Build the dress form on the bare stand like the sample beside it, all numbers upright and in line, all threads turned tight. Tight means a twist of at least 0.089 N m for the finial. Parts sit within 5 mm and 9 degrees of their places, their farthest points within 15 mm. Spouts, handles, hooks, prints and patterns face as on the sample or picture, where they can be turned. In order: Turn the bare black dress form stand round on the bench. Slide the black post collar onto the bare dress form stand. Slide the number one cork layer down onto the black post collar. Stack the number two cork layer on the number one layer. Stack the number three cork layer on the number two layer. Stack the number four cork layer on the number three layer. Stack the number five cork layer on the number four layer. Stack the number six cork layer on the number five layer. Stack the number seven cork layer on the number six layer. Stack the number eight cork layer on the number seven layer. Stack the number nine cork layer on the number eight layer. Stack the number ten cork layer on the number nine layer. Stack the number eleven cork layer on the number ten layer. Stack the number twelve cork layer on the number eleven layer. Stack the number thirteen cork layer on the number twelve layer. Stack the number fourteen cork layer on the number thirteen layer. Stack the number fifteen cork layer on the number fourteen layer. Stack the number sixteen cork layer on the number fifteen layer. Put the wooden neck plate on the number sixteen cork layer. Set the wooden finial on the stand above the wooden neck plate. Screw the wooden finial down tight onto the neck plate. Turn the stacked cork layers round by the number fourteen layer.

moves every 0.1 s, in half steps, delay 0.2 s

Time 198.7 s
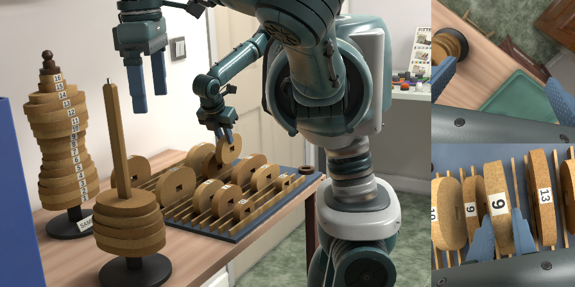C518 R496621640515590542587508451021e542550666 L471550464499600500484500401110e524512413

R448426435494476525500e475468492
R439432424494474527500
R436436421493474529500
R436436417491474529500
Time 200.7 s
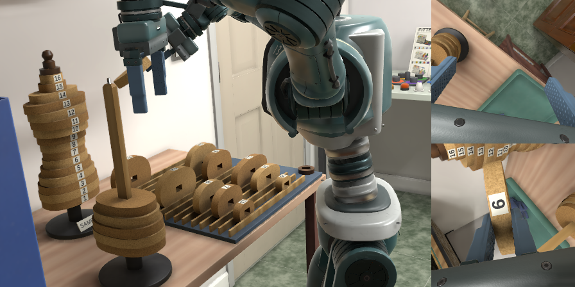C518 R450547565414547481547588504021e515526649 L471550464499600500484500401110e524513413

R493470392492480535500
R494472388492480535500
R495480394493480533500e439508436
R498492409493482531500e446518443
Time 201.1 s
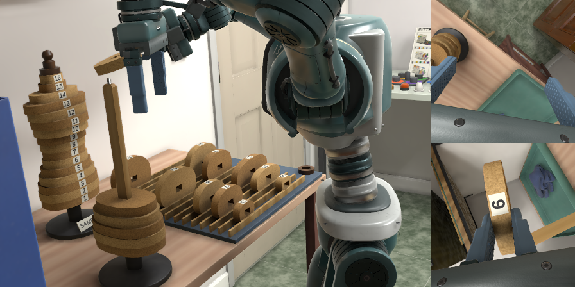C518 R448541546409527467527596504021e503526637 L471550464499600500484500401110e524513413

R501504427494484527500e457526455
R500512449495488521500
R499518469496490515500
R500518486
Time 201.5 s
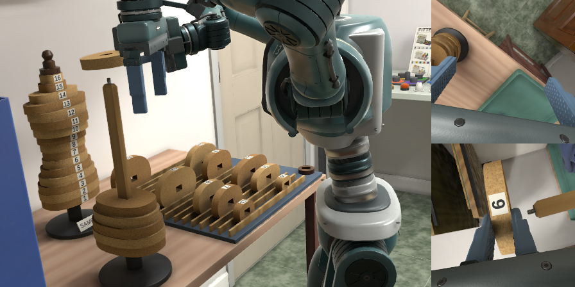C518 R448540528411506455506600501021e494530627 L471550464499600500484500401110e524513413

R501514496499498504500
hold
hold
hold
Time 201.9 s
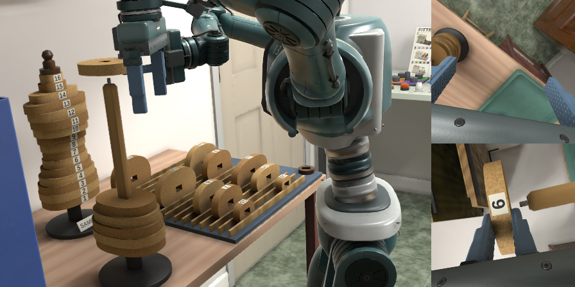C518 R448543525412500452500600500021e492534626 L471550464499600500484500401110e524513413

R500502502
R502506502500498500500
R502510502
R502510500
R502510500
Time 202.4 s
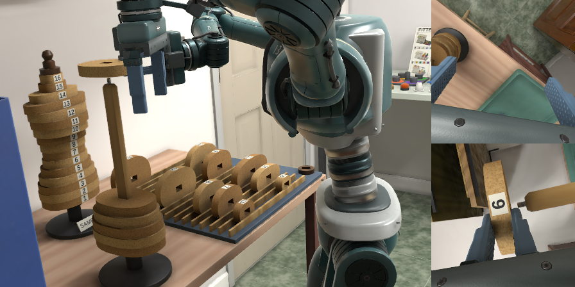C518 R448544525412500452500600500021e492535627 L471550464499600500484500401110e524513413

R500512500
R500512500
R500512500
R500510500
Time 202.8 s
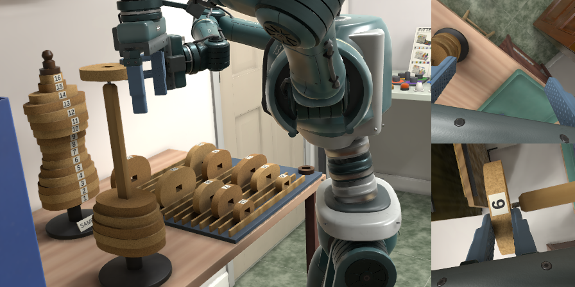C518 R448547526413500451500600500021e491537627 L471550464499600500484500401110e524513413

R500510500
R500510500
R500512500
R500512500
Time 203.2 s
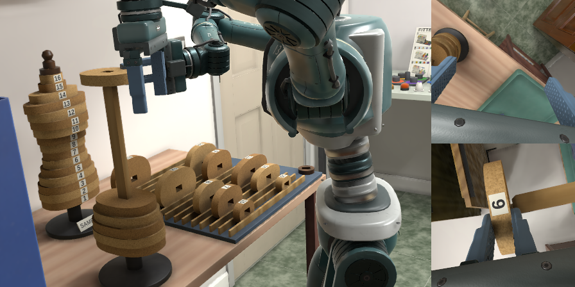C518 R448549526413500452500600500021e491538627 L471550464499600500484500401110e524513413

R500510500
R502508500
hold
hold
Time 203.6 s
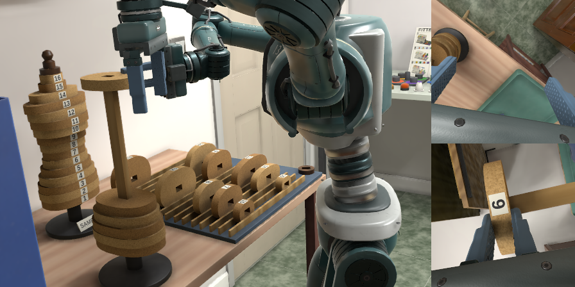C518 R448551526413500452501600500021e491540627 L471550464499600500484500401110e524513413

R500500500
hold
R500506500
R500516500
R500536500e494518497
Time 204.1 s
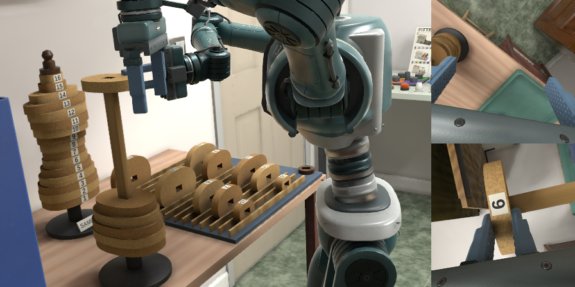C518 R449552526413500452500600500021e490540627 L471550464499600500484500401110e524513413

R500560498e491532494
R500578498
R500590500
R502594500
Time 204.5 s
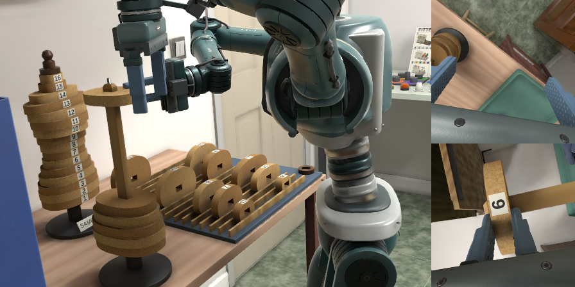C518 R448563525412500452500600500021e489547625 L471550464499600500484500401110e524513413

R502594500e496560489
R502594498e498558488
R502594498e500558486
R502592498
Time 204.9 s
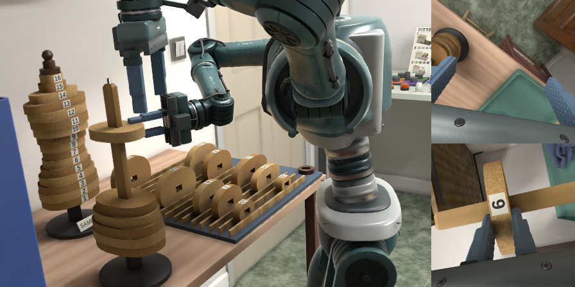C518 R448585525412500452500600499021e488561624 L471550464499600500484500401110e524512413

R504582499
R504570499
R504556499e504530490
R504540499
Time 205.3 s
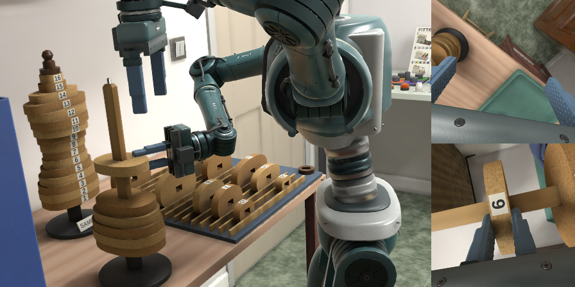C518 R448599525412500452500600499021e489572622 L471550464499600500484500401110e524513413

R504524499
R504512499
hold
hold
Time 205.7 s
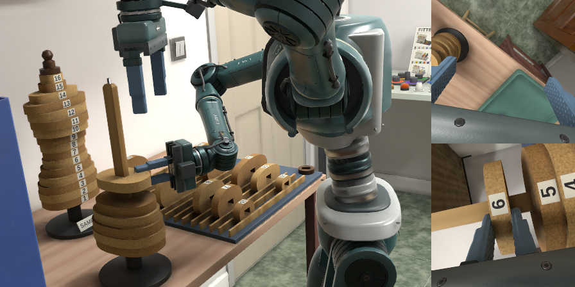C518 R448605526412500452500600499021e489576620 L471550464499600500484500401110e524513413

R500500500500500500500
hold
hold
hold
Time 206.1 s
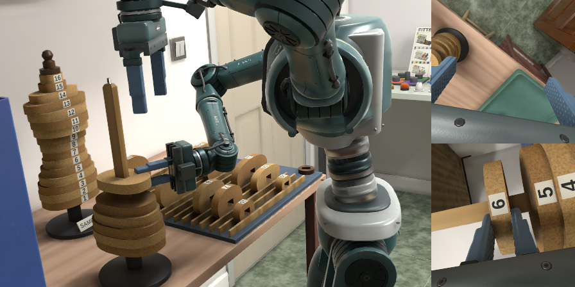C518 R448606525412500452500600499021e489576620 L471550464499600500484500401110e524513413

R500496500500500500512
hold
R500498500
hold
hold
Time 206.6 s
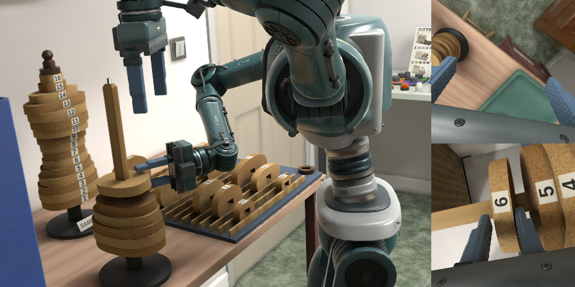C518 R448605525412500452500600499033e489576620 L471550464499600500484500401110e524513413

hold
R506500503
R514500504
R523500510
R532498515500500498500
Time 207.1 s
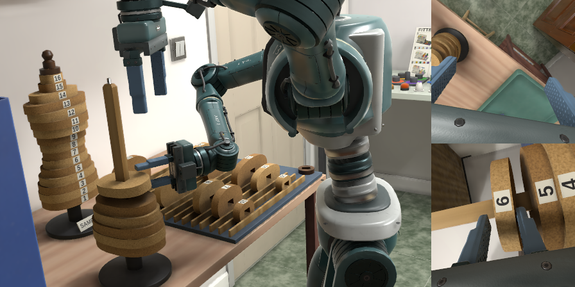C518 R449605526412500452500600499033e490576621 L471550464499600500484500401110e524513413

R539494522
R544490527501502496500e509492522
R539494533502506490500e511494522
R531500537503510484500e512494524
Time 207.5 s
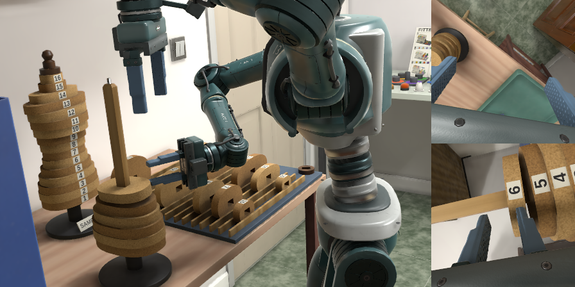C518 R458604531412502453503600500033e492576625 L471550464499600500484500401110e524513413

R515512543503514478500e512492526
R505524547504516472500
R498538550505518468500
R496548550505520466500
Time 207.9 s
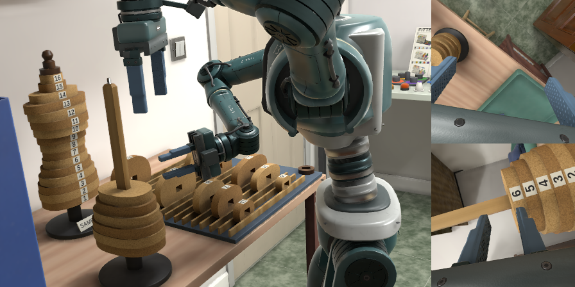C518 R461607540409519462520598502033e494574630 L471550464499600500484500401110e524513413

R497546544505520466500
R500538536505520466500
R504526529503520466500e496488499
R508518524503520466500
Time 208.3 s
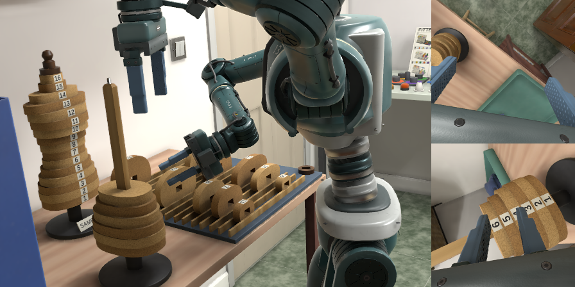C518 R460615548411539475540592501033e497574634 L471550464499600500484500401110e524513413

R511512518503520466500
R514510514503520466500
R514508514503522466500
R515508519503522466500
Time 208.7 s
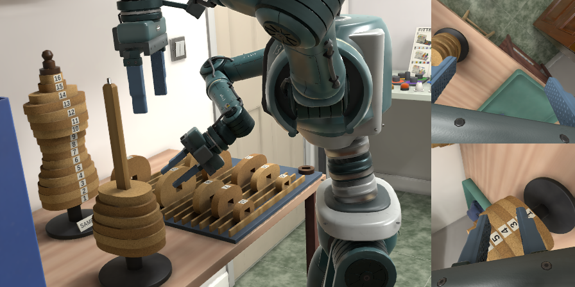C518 R462619553423562490563577496033e495572632 L471550464499600500484500401110e524513413

R521510522503522466500
R526510526505522466500
R530510529505522466500
R533508534505522468500e501492504
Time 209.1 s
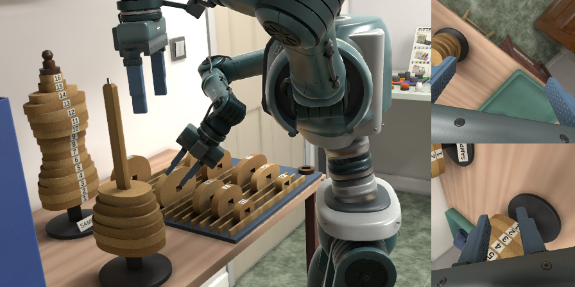C518 R467621558439579503578561487033e494571631 L471550464499600500484500401110e524513413

R536510538505524468500
R536508540505524468500
R538510538505524468500
R538508538505524468500e506488513
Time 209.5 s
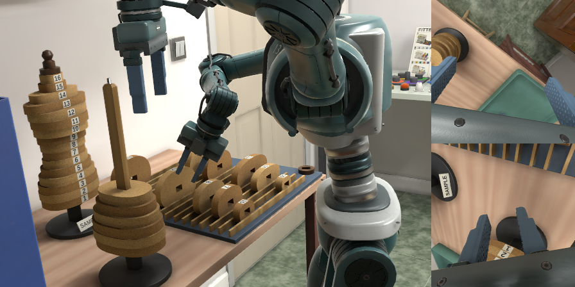C518 R473622564458590513586545476033e495571633 L471550464499600500484500401110e524512413

R540508539507524469500e502476512
R538506538507524469500e502466514
R539508537505524468500e505470517
R539512537505524468500e510486516
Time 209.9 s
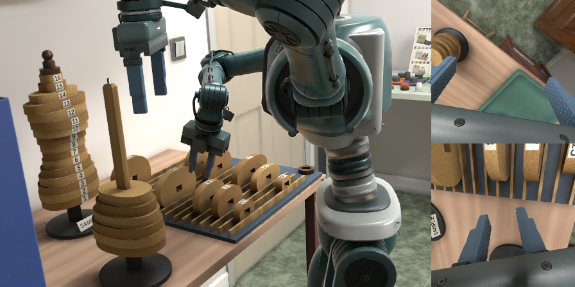C518 R481624573482596523589526463033e496567635 L471550464499600500484500401110e524513413

R537520534505522468500
R534530530505520470500
R527536522504516474500
R520536517503514480500
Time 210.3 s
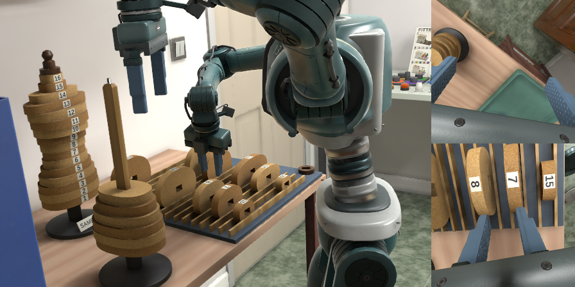C518 R489628580507596527586508449033e498567639 L471550464499600500484500401110e524513413

R513528510502510488500
R507520505501506492500
R504510503
hold
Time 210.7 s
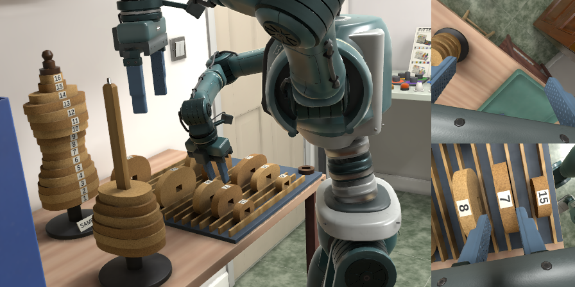C518 R492634582520594528582500443033e500570639 L471550464499600500484500401110e524513413

hold
hold
R502506500
R504512501
R508524501
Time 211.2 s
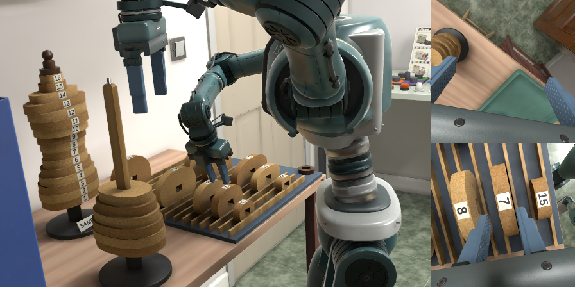C518 R492635583520594528582500443033e500571639 L471550464499600500484500401110e524513413

R510532504
R509538506
R507536507
R505528505
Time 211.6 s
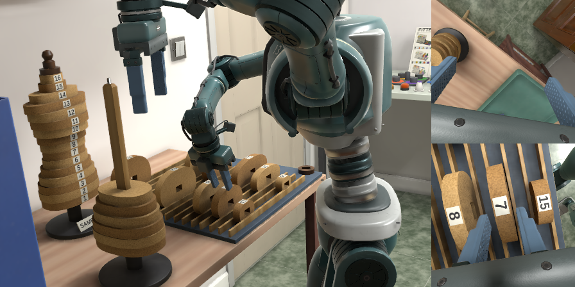C518 R493641583520594528582500443033e501574639 L471550464499600500484500401110e524513413

R503516505
R502508502
hold
hold
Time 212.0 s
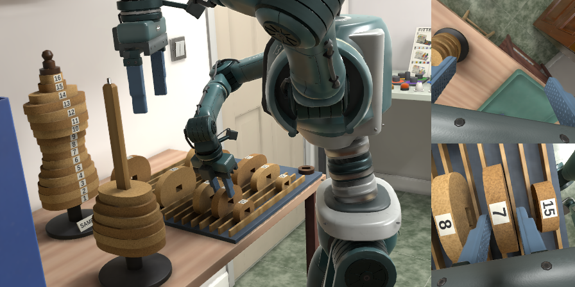C518 R494645584520594528582500443033e502576640 L471550464499600500484500401110e524513413

hold
R500500500500500500467
hold
hold
hold
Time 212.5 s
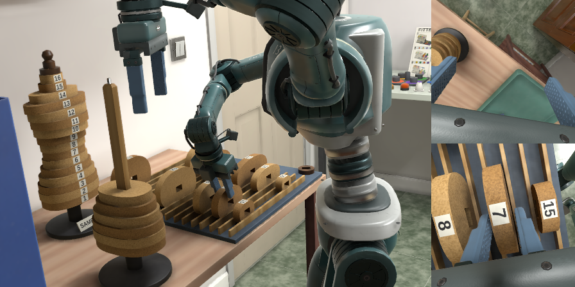C518 R494645584520594528582500443022e502576640 L471550464499600500484500401110e524513413

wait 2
R500494500
R500486500496502499500
R498470498494504499500
R499450494490508498500
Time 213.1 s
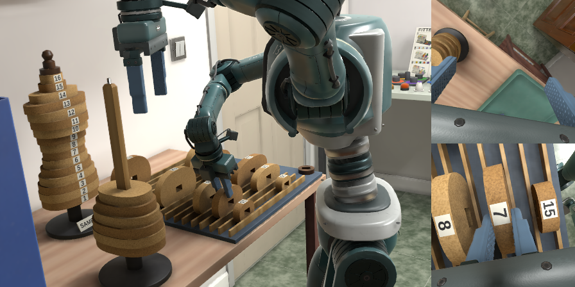C518 R494644584520594528582500443021e502575640 L471550464499600500484500401110e524513413

R496432485484512497500
R492418476478516497500e511462522
R484412463474520496500e505462517
R475414452470522497500e501468508
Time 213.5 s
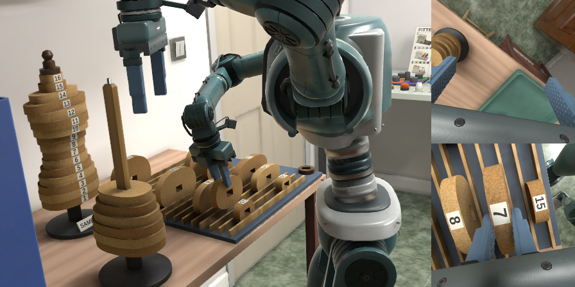C518 R493631581523596515577491437021e504570644 L471550464499600500484500401110e524512413

R469420442468524497500
R463424437468524497500
R462426433468524497500
R462424433468524497500
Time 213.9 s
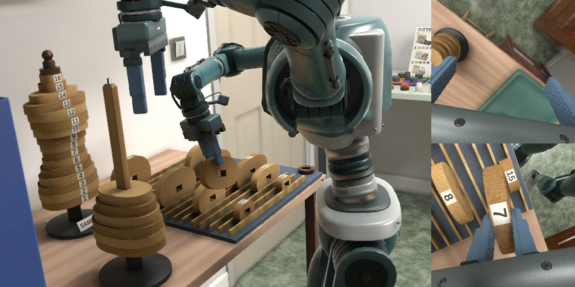C518 R488614570526596490565475429021e504564645 L471550464499600500484500401110e524513413

R464422436468526497500
R467420440466526497500
R470416447466524497500
R473412455466524497500
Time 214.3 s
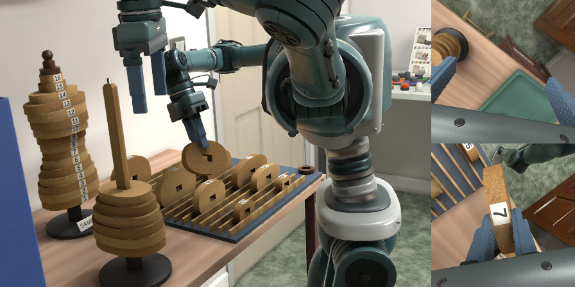C518 R481597557525590464551456426021e501563643 L471550464499600500484500401110e524513413

R474410459466524497500
R477408464466522495500e503488505
R477406466466522495500e502486502
R477404466466524497500e502486502
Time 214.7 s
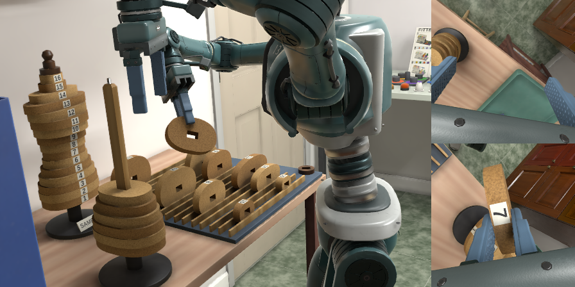C518 R476578548520577440538437432021e501561643 L471550464499600500484500401110e524512413

R477404466466524497500e500490502
R477402468466522495500
R475406468466522495500
R471410467466524497500
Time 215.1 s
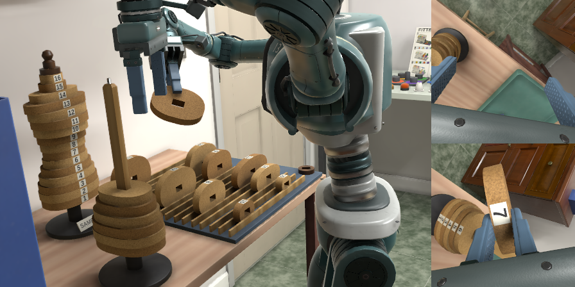C518 R471558541511560421524421444021e501558643 L471550464499600500484500401110e524513413

R464424470464522494500
R454440472464520494500
R440458472465520492500
R429472473465520492500
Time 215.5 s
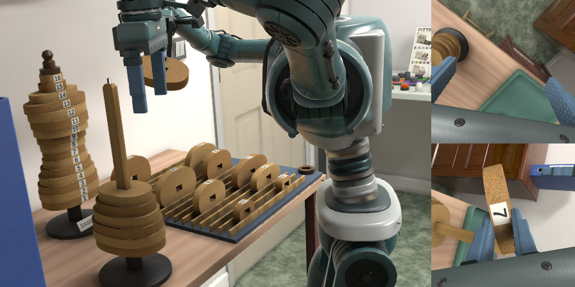C518 R465543535501541409515410460021e499559641 L471550464499600500484500401110e524513413

R427488476465518492500e489536480
R432504479467518493500
R444514483470518495500
R459518487474514496500
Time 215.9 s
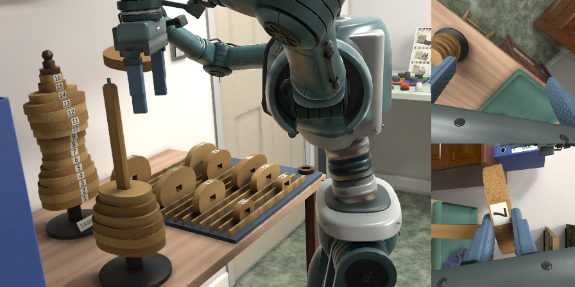C518 R451538530491517402505402482021e496566636 L471550464499600500484500401110e524512413

R475518494482510497500
R488518498488508496500
R496512499
R500506500498502500500
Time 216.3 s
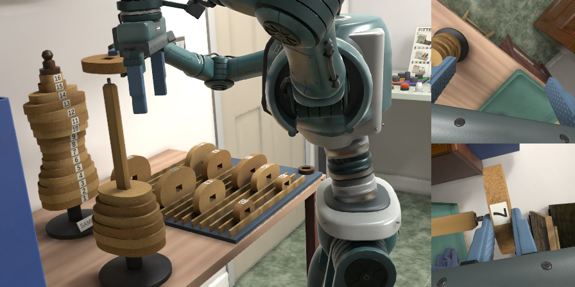C518 R443541527482502402500400498021e497574634 L471550464499600500484500401110e524512413

hold
hold
hold
R500500502
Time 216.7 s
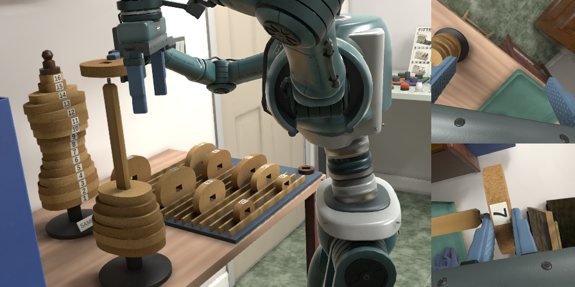C518 R443543527480500402500400500021e498575634 L471550464499600500484500401110e524512413

R499504504500498500500
R499508504
R499510504500498500500
R500510502500498500500
R500512502
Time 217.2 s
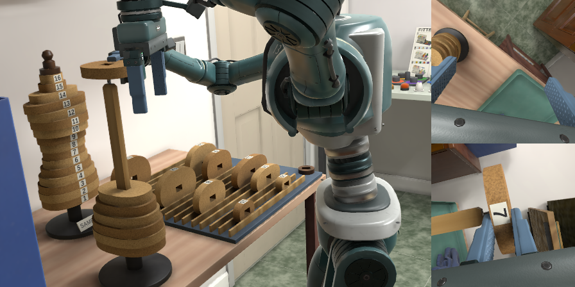C518 R443544528481500402500400500021e498576634 L471550464499600500484500401110e524512413

R502512500
R502510500
R500510500
R500512500
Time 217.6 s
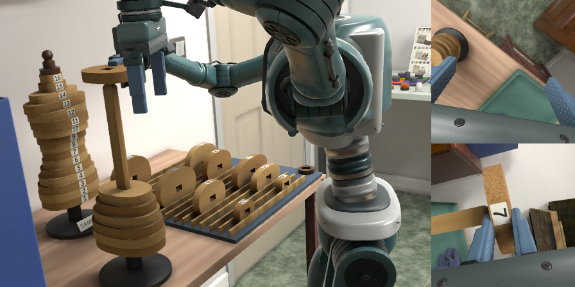C518 R443546528482500402500400500021e499578634 L471550464499600500484500401110e524512413

R500512500
R500510500
R500510500
R500510500
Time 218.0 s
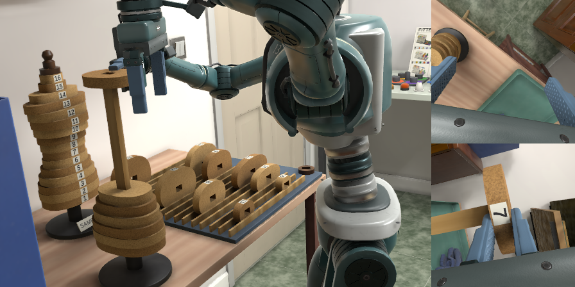C518 R443549528482500402500400500021e499580634 L471550464499600500484500401110e524512413

R500510500
hold
hold
hold
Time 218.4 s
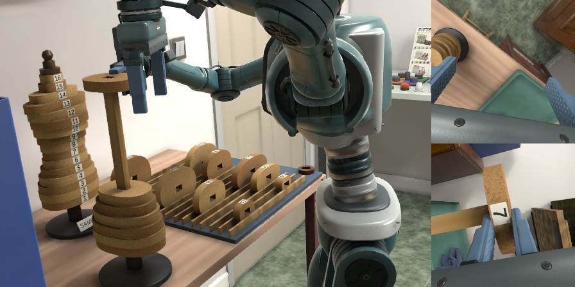C518 R443550528482500402500400500021e500581634 L471550464499600500484500401110e524512413

R500512500
R502528500
R502554498
R502576498
R502594498e528554492
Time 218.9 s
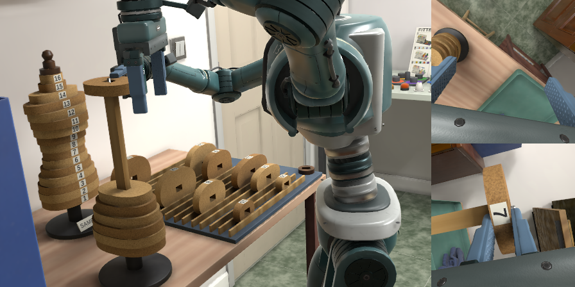C518 R443556529481500402500400500021e501585634 L471550464499600500484500401110e524512413

R504598499e530554491
R504600499500498500500e530554487
R505600497
R505594497
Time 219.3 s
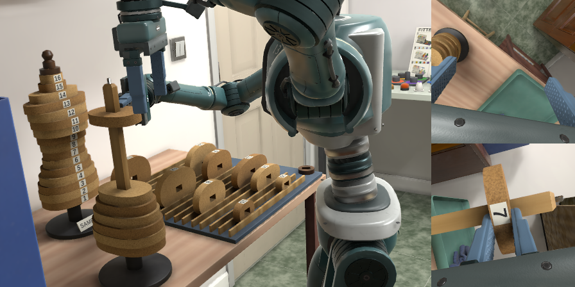C518 R443576529481500402500400500021e507596632 L471550464499600500484500401110e524512413

R507586497
R507572497
R507556497
R507536497
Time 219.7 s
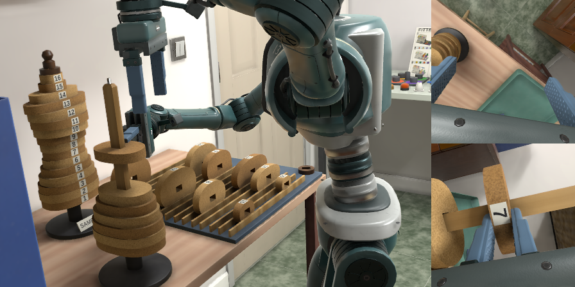C518 R442592529480500402500400500021e513605628 L471550464499600500484500401110e524512413

R507522497
R507510497
hold
hold
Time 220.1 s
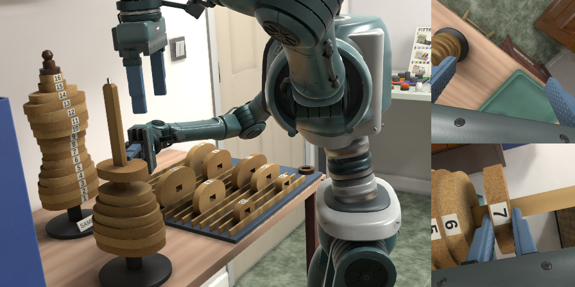C518 R442599529480500402500400500021e515608626 L471550464499600500484500401110e524512413

R502500500500500500500
hold
hold
hold
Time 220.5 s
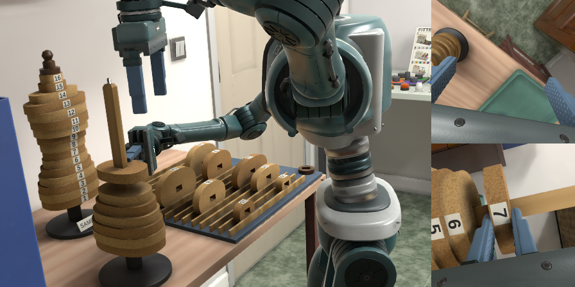C518 R442599529480499402500400501021e515608626 L471550464499600500484500401110e524512413

R500500500500500500500
hold
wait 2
R500498500500500500512
hold
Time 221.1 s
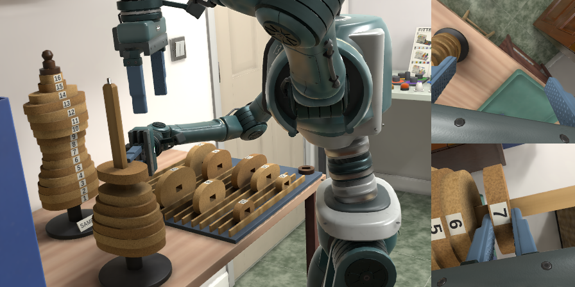C518 R442599529479499402500400500021e515608626 L471550464499600500484500401110e524512413

hold
hold
hold
hold
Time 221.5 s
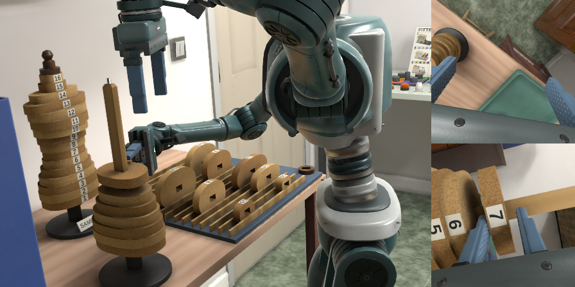C518 R442599529479500402500400500033e515608626 L471550464499600500484500401110e524512413

R503498505500498500500
R509498509500496500500
R511498522500496500500
R511496532
R511492544502498500500
R514486553506496501500
